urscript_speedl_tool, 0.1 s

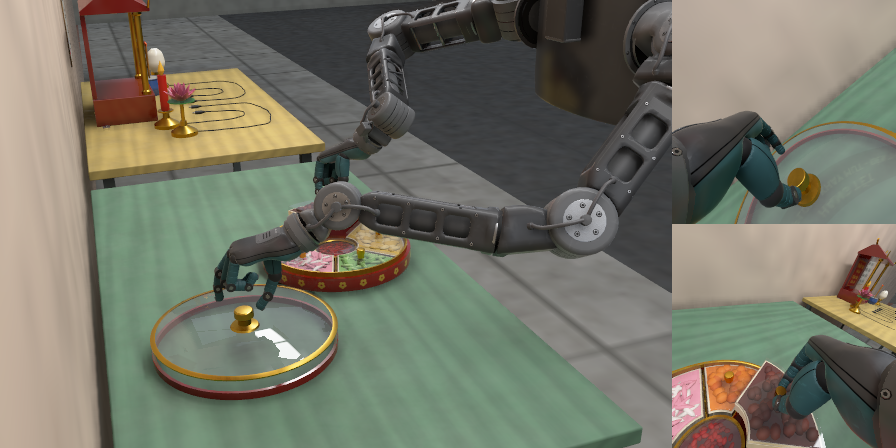R -36 551 1470, -24 94 -23, -77 -4 63, 3, tips 15 33 124, 16 59 125, 7 45 63, -10 42 56. L -168 560 1050, -31 95 -4, 94 31 11, 33, tips 15 -14 124, 15 -80 125, 6 -43 74, -10 -40 66. Base. Camera 648, -1 38 92, 100 3 0

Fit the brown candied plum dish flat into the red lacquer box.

speedl(in_tool([-0.003, -0.002, 0.021, 0.03, 0.00, -0.08]), a=5) # right
rq_move(255) # right
set_thumb([0.000, 0.000, 0.000]) # right
set_index([0.000, 0.000, 0.000]) # right
set_middle([0.000, 0.000, 0.000]) # right
set_ring([0.000, 0.000, 0.000]) # right
speedl(in_tool([0.000, 0.000, 0.000, 0.00, 0.00, 0.00]), a=5) # left
rq_move(166) # left
set_thumb([0.000, 0.000, 0.000]) # left
set_index([0.000, 0.000, 0.000]) # left
set_middle([0.000, 0.000, 0.000]) # left
set_ring([0.000, 0.000, 0.000]) # left
set_base([0.000, 0.000, 0.00])
